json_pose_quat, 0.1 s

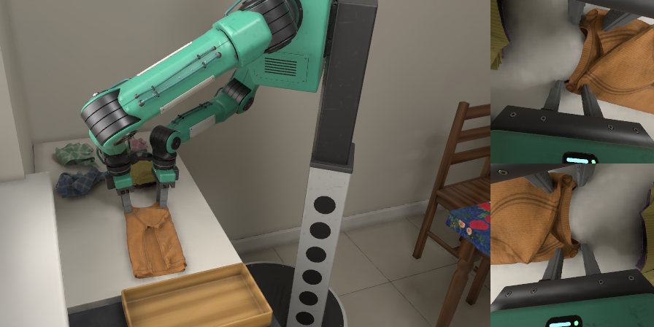R 373 164 797, 4 10 -99, 58 -81 -6, 32. L 463 219 795, -12 -1 -99, -58 81 6, 33. Base. Camera -108 1314 1633, 17 -86 -49, -97 -23 7
{"right": {"position": [0.373, 0.164, 0.797], "rotation": [0.041, -0.951, -0.305, -0.036], "gripper": 0.032}, "left": {"position": [0.463, 0.219, 0.795], "rotation": [0.058, 0.308, -0.949, -0.013], "gripper": 0.033}, "base": [0.000, 0.000, 0.000]}

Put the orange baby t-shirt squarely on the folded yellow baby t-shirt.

{"right": {"position": [0.374, 0.165, 0.794], "gripper": 0.022}, "left": {"position": [0.463, 0.219, 0.793], "rotation": [0.054, 0.309, -0.950, -0.013], "gripper": 0.025}}
